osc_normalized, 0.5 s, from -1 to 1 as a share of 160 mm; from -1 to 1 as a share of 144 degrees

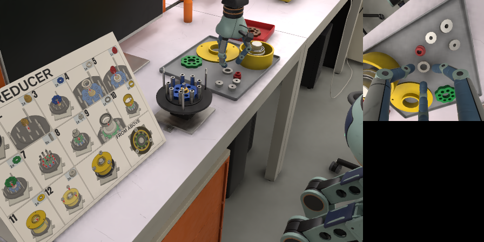R 454 -89 51, 0 0 -100, 87 49 0, 41, tips 0 -29 146, 25 14 146, -25 14 146. Base. Camera -3 918 657, 42 -67 -61, -85 -53 0

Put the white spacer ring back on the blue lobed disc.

[0.004, -0.005, -0.186, 0.000, 0.000, 0.000, 0.41, 0.000, 0.000, 0.000, 0.000, 0.000, 0.000, 0.000, 0.000, 0.000, 0.000, 0.000, 0.000]
